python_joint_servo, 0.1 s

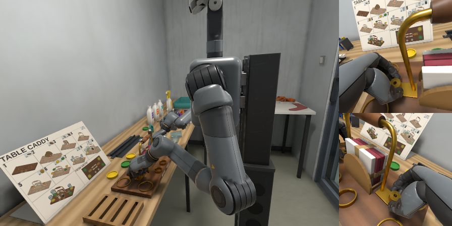R joints -1 67 -52 126 13 -26 61, 396 -135 50, -7 34 -94, 94 35 6, 20, tips 16 30 123, 25 66 125, 6 66 124, -13 40 60. L joints -19 26 -48 120 -35 -65 93, 397 95 51, 21 -27 -94, -87 -49 -6, 19, tips 17 -31 123, 25 -66 124, 6 -68 124, -13 -40 60. Torso joints 738. Base. Camera 15 722 545, 30 -91 -27, -95 -29 -6
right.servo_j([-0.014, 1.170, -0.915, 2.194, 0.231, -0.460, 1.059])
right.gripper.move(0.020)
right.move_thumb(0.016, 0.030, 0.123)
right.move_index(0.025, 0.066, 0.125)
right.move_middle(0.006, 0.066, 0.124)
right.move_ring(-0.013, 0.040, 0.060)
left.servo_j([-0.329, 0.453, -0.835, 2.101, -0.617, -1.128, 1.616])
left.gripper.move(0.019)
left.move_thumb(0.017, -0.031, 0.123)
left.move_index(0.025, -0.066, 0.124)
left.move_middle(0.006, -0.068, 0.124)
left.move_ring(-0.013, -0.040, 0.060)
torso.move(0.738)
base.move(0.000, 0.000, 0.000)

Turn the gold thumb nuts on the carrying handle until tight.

right.servo_j([-0.282, 0.852, -0.753, 2.203, -0.193, -0.754, 1.336])
right.gripper.move(0.005)
right.move_thumb(0.018, 0.039, 0.121)
right.move_index(0.024, 0.059, 0.123)
right.move_middle(0.006, 0.061, 0.122)
right.move_ring(-0.013, 0.041, 0.058)
left.servo_j([-0.241, 0.722, -0.823, 2.175, -0.282, -0.870, 1.370])
left.gripper.move(0.004)
left.move_thumb(0.017, -0.041, 0.120)
left.move_index(0.024, -0.058, 0.123)
left.move_middle(0.006, -0.064, 0.122)
left.move_ring(-0.013, -0.041, 0.058)
